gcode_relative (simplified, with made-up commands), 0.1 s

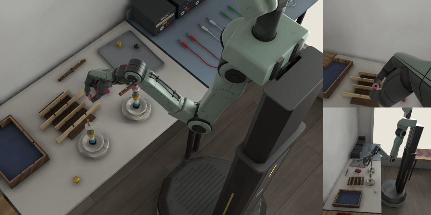R 517 287 248, 5 50 -87, 100 -9 1, 5, tips 20 40 148, 21 74 150, 8 54 75, -13 51 67. Base. Camera -325 785 1726, 35 -38 -85, -71 -70 2

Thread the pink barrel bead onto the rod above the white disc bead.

G91 G1 X-14.5 Y15.4 Z7.5 A0.1 B0.0 C0.6 S0.0
